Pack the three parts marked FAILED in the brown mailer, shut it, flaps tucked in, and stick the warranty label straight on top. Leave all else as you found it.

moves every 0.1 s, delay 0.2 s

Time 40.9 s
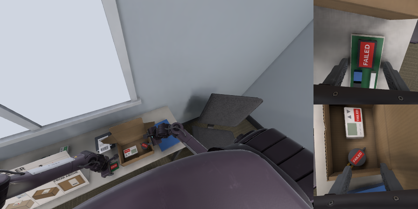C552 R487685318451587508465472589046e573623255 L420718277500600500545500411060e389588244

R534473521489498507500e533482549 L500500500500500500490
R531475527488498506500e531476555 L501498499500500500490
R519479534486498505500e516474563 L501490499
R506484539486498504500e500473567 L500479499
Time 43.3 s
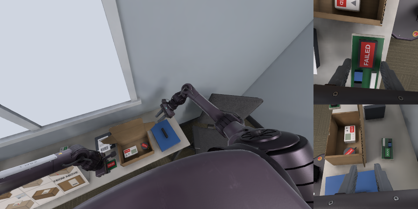C552 R503665346436572473462500592032e581604301 L425692277499600502541502409055e380574239

L545487520501502501500
L546491519502502501500
L540495524502501501500e529509536
L529502533501499501500e531507535
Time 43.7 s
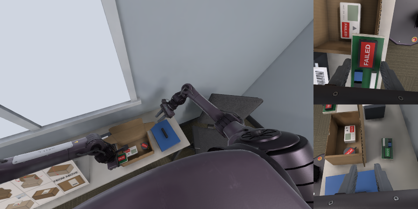C552 R502665346436572473462500592032e581604301 L442684285498600505536505407055e386575250

L518513537
L509528531498499499500
L503538520497499498500
L500540509497499498500
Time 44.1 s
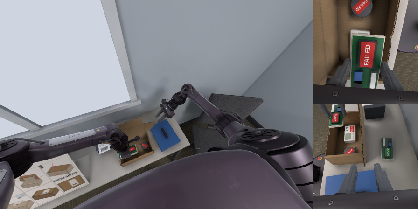C552 R502665346436572473462500592032e580604301 L454688299497600505537506407055e398579264

L499536502498499498500
L499530499
L499523498
L499517498
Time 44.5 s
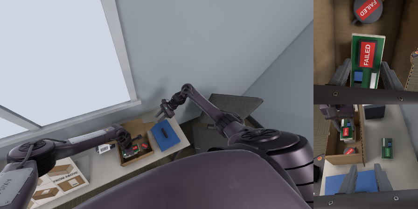C552 R502665346436572473462500592032e581604300 L454705303500600500539500408055e408588266

L500511499500500500516
hold
L499500499
hold
